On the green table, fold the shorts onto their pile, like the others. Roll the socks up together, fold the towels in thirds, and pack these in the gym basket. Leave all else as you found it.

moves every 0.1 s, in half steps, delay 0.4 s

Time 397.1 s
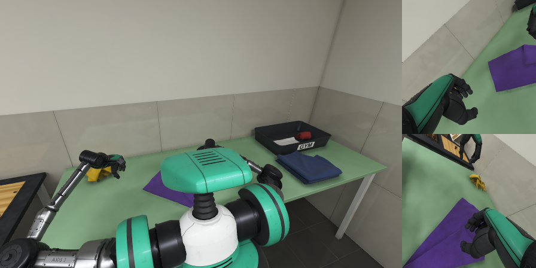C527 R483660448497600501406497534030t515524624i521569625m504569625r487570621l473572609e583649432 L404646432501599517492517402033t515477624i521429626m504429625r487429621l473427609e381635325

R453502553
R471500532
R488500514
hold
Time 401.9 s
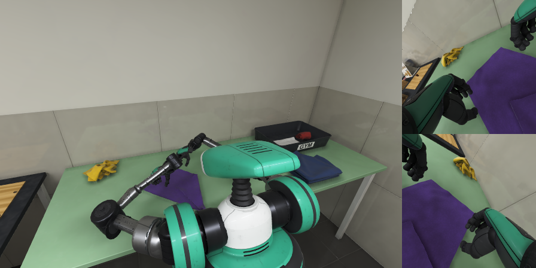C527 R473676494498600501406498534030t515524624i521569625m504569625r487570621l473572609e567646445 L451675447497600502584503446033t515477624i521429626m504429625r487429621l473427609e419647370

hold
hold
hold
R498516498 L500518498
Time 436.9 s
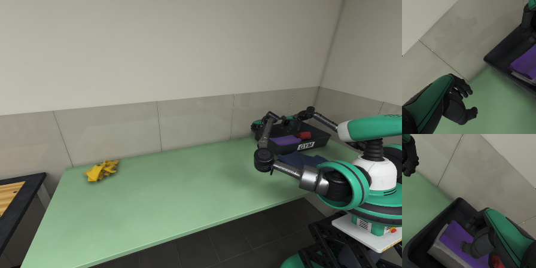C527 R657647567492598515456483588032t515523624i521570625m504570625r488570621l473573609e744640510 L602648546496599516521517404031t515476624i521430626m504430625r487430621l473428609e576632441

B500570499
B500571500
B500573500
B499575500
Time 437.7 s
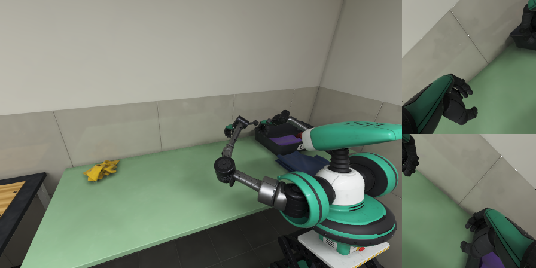C527 R607647546492598515456483588032t515523624i521570625m504570625r488570621l473573609e693640490 L552647526496598517521518404031t515476624i521430626m504430625r487430621l473428609e526632420

B499579500
B499579499
B499579499
B500579500
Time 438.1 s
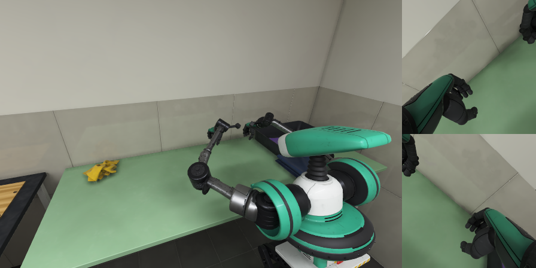C527 R579647535492598516456483588032t515523624i521570625m504570625r488570621l473573609e665640478 L523647515496598517521518404031t515476624i521430626m504430625r487430621l473428609e497632409

B500578500
B500577500
B500577499
B500576499
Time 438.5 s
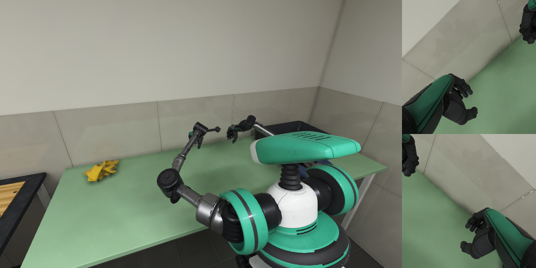C527 R549647523492598516457483588032t515523624i521570625m504570625r488570621l473573609e635640466 L494647503496598517521518404031t515476624i521430626m504430625r487430621l473428609e467632397

B499575500
B499573500
B499572500
B500570499
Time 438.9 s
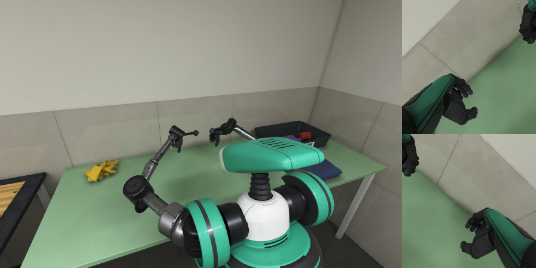C527 R520648511492599515457483588032t515523624i521570625m504570625r488570621l473573609e606640454 L464648491496598517521517404031t515476624i521430626m504430625r487430621l473428609e438632386

B500568500
B500566500
B500564500
B500561499
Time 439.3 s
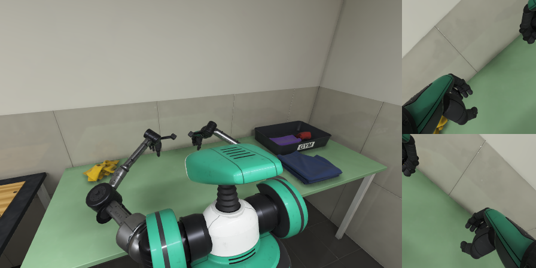C527 R492647500492598516457483588032t515523624i521570625m504570625r488570621l473573609e578640443 L437647480496598517521518404031t515476624i521430626m504430625r487430621l473428609e410632375

B500558500
B499556500
B499553500
B500550499
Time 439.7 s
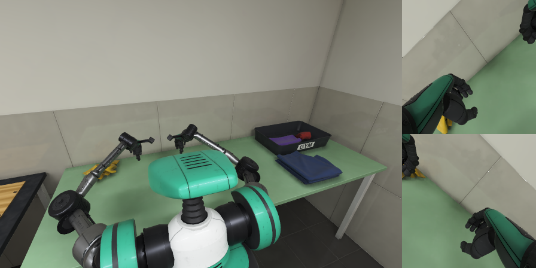C527 R467648490493599516457483589032t515523624i521570625m504570625r488570621l473573609e553640433 L412648470496598517521517404031t515476624i521430626m504430625r487430621l473428609e385632365

B500546500
B500543500
B500540500
B500537499
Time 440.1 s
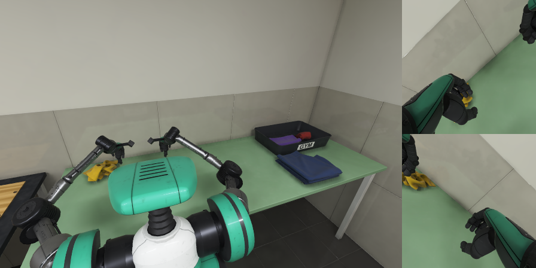C527 R446648482493599516457483589032t515523624i521570625m504570625r488570621l473573609e532640425 L390648462496598517521517404031t515476624i521430626m504430625r487430621l473428609e364632356

B499533500
B500529500
B500525500
B500521500
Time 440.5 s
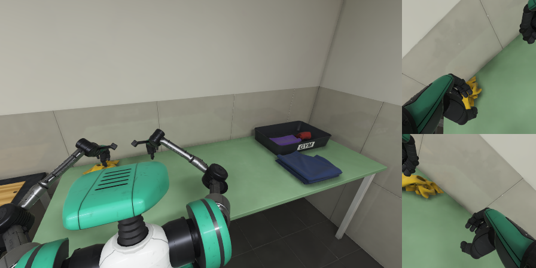C527 R429647475493598516457483589032t515523624i521570625m504570625r488570621l473573609e516640418 L374648456496598517520518404031t515476624i521430626m504430625r487430621l473428609e347632350

B500517500
B500514500
B500510500
B500506500
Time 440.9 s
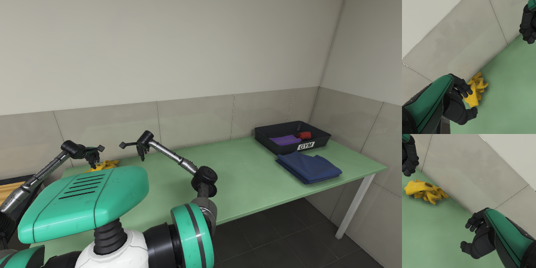C527 R418647471493598516457483589032t515523624i521570625m504570625r488570621l473573609e504640414 L363647451496598517520518404031t515476624i521430626m504430625r487430621l473428609e336632346

hold
hold
hold
hold
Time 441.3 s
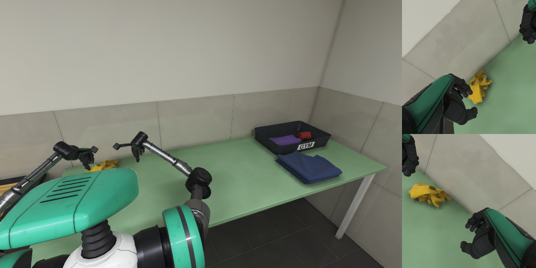C527 R413647469493599516457483589032t515523624i521570625m504570625r488570621l473573609e499640411 L357648449496598517520518404031t515476624i521430626m504430625r487430621l473428609e330632343

hold
B500502500
B502512499
B504527498
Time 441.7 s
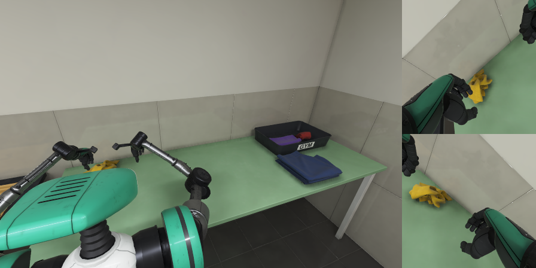C527 R412647469492598516457483589032t515523624i521570625m504570625r488570621l473573609e498640411 L357648449496598517520518404031t515476624i521430626m504430625r487430621l473428609e330632343

B506542496
B507553496
B508558495
B508557495
